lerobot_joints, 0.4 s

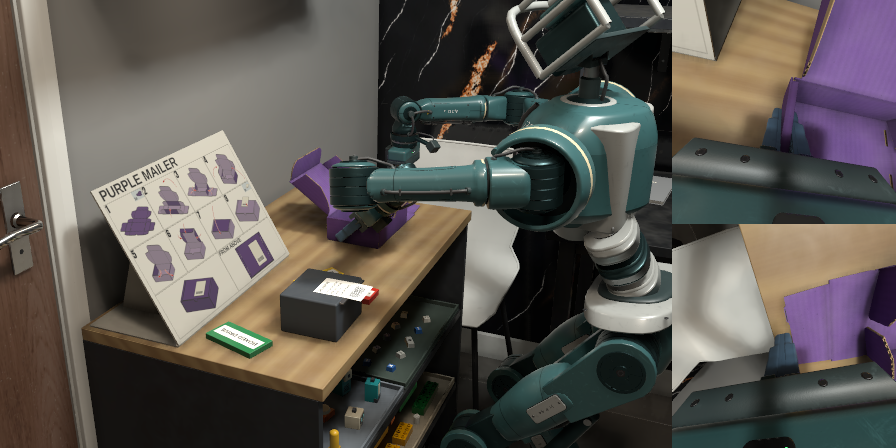R joints 80 42 -81 89 -97 92 -139, 511 -217 811, 1 1 -100, -10 100 1, 0. L joints 87 27 -106 113 -146 81 -77, 513 80 800, 71 6 -70, 9 -100 0, 9. Torso joints 271. Base. Camera -313 1514 1489, 47 -80 -37, -86 -51 -1
{"right_j1.pos": 80.0, "right_j2.pos": 42.2, "right_j3.pos": -80.5, "right_j4.pos": 89.5, "right_j5.pos": -97.2, "right_j6.pos": 92.1, "right_j7.pos": -139.2, "right_grip.pos": 0, "left_j1.pos": 87.4, "left_j2.pos": 27.2, "left_j3.pos": -106.5, "left_j4.pos": 113.3, "left_j5.pos": -145.5, "left_j6.pos": 81.4, "left_j7.pos": -77.3, "left_grip.pos": 8, "t1.pos": 270.9, "forward.pos": 0.0, "left.pos": 0.0, "turn_left.pos": 0.0}

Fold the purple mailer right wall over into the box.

{"right_j1.pos": 78.3, "right_j2.pos": 41.7, "right_j3.pos": -81.7, "right_j4.pos": 87.9, "right_j5.pos": -99.0, "right_j6.pos": 90.4, "right_j7.pos": -140.2, "right_grip.pos": 0, "left_j1.pos": 86.8, "left_j2.pos": 27.0, "left_j3.pos": -107.3, "left_j4.pos": 113.1, "left_j5.pos": -147.2, "left_j6.pos": 81.6, "left_j7.pos": -76.4, "left_grip.pos": 0, "t1.pos": 270.5, "forward.pos": 0.1, "left.pos": 0.0, "turn_left.pos": 0.0}
